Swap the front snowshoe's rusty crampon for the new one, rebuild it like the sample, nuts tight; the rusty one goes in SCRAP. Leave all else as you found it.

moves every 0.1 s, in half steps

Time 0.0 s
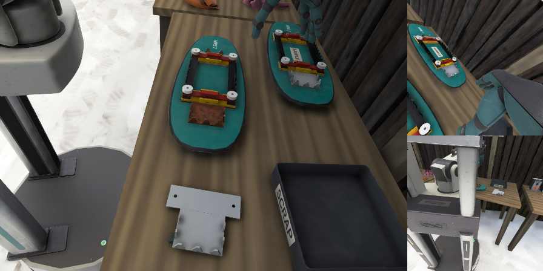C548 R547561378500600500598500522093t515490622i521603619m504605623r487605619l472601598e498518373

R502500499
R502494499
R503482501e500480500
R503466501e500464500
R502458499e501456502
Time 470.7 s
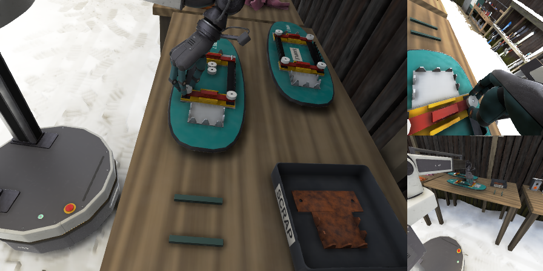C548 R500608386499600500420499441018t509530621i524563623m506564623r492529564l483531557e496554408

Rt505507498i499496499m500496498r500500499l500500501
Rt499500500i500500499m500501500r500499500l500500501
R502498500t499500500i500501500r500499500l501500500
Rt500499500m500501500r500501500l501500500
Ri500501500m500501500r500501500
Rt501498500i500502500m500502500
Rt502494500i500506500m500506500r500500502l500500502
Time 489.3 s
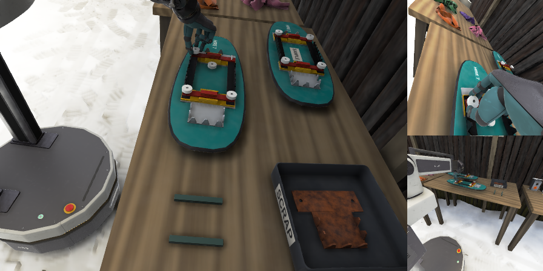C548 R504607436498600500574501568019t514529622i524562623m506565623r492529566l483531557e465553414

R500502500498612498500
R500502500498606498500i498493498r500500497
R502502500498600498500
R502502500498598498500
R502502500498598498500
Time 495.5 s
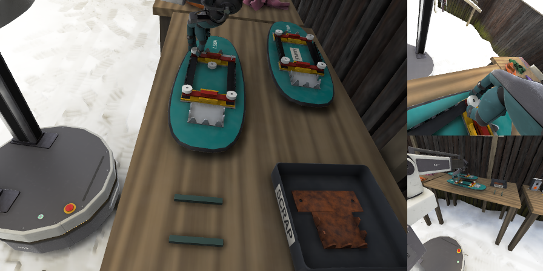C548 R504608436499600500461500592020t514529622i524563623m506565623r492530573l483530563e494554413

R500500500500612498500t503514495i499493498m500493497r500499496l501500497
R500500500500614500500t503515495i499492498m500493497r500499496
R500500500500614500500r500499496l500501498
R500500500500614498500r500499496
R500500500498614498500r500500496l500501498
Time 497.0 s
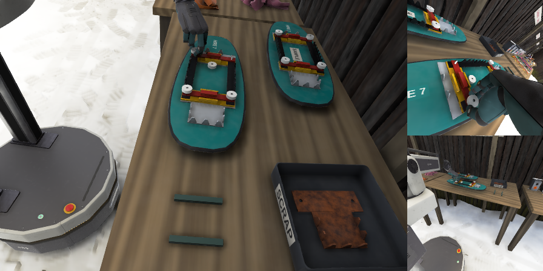C548 R504608436500600501552501415019t515530622i525563623m506565623r492528565l483531557e465553452

R502500500498614502500
R502500500498614502500
R502498498498614502500
R502498498498588502500
R502498500498542502500
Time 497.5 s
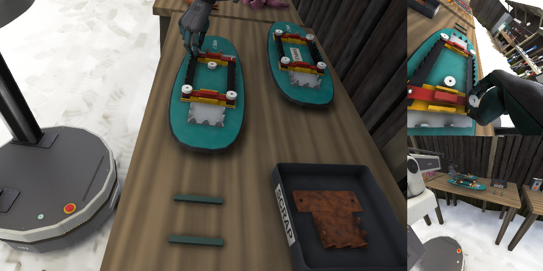C548 R504608435500600500447500415019t515530622i525563623m506565623r492528565l483531557e492554455

R502498500
hold
hold
Rt502507498i499495499m500496499r500500499
R502498498t500499500i500499500m500499500r500500501
R502496498502498500500i500501500m500501500r499500500
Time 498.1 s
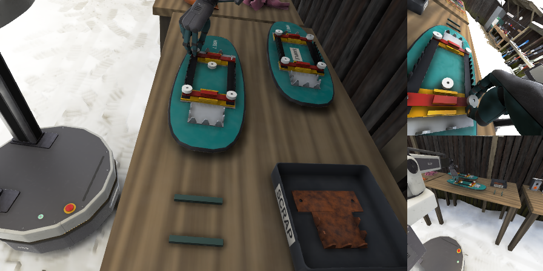C548 R504608436500600499443499418021t515529622i525564623m507566623r492528565l483531557e493554455

R502494498502496500500r500500499
R502494498500480500500t500499500i500501500m500501500r500500499
R500494500500458500500i500501500
R500496500500426500500t500495500i500504500m500504499
R500500500500400500500t500496500
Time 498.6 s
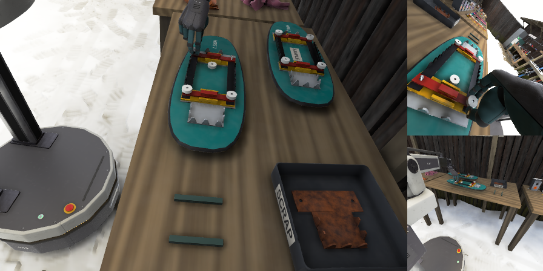C548 R504607436500600500473500404026t515527622i525566623m507569623r492528565l483531557e485553457

R500500498500388500500i500504500m500502500r500500502l500500502
R500500498502386500500i499503500r499501506l500500506
R500500500502386500500l500499507
R500500500502386498500r499502508l499501508
R498500498502384498500r500502506l500501505
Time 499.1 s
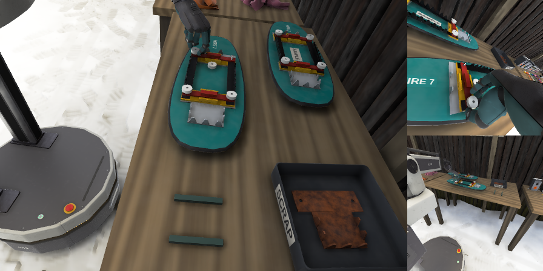C548 R504607436498600500572501431032t515524622i524571623m507571623r492529573l483530564e459552447

R498500498502386498500
R499500496502394500500r500501503l500501502
R499500496504400499500l500501504
R501500496504400499500
R501500496504400499500
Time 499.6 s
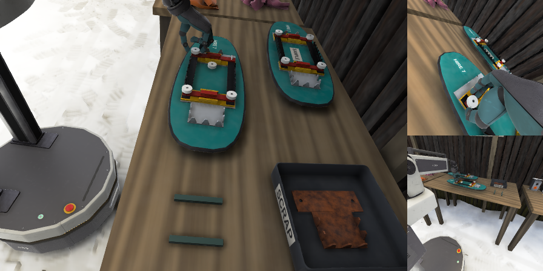C548 R503607436498600499594502534032t515524622i524571623m507571623r491531578l482532570e454552425

R502500498504398499500
R502500498504392499500
R502500498504388501500
R504498497504386501500
R504500497503384504500
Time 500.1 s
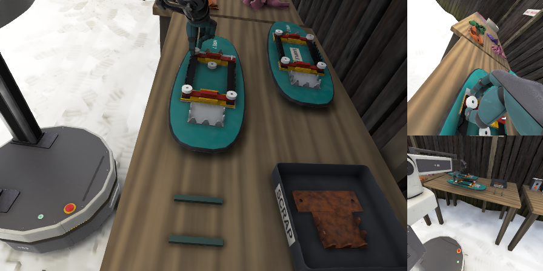C548 R504607436500600499518501598032t515524622i524571623m507571623r491531579l482532570e475552411

R501500496503384504500
R501502496503386504500
R504506497501386504500l500500501
R504506499501408504500
R502502500501454504500
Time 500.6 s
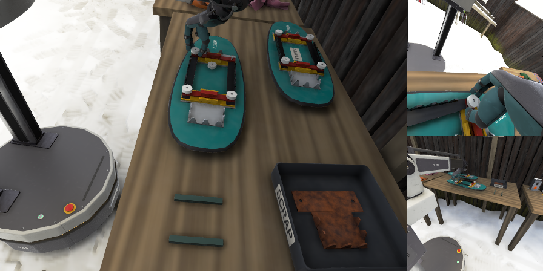C548 R504608436500600500433500574032t515524622i524571623m507571623r491531579l482532570e501554418

R500500498500486502500
hold
hold
Rt500503500i500496500m500496500
Rt500505500i500494500m500494500
Ri500494500m500494500
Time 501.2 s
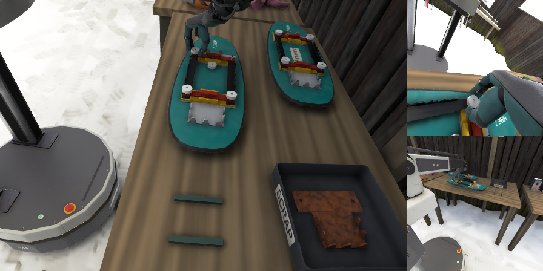C548 R504608436499600500428500570026t515526622i524568623m507567623r491531579l482532570e502554419

Rt500504500i500494499m500494499
Rt500499500i500494499m500499499
Rt500502499i499498500m500498499r500500499
Rt501508497i499496499m500495498r500499497l500500499
Rt501512497i499495499m499494498r500499496l501499496
R502500498500512500500t501510497r500499496
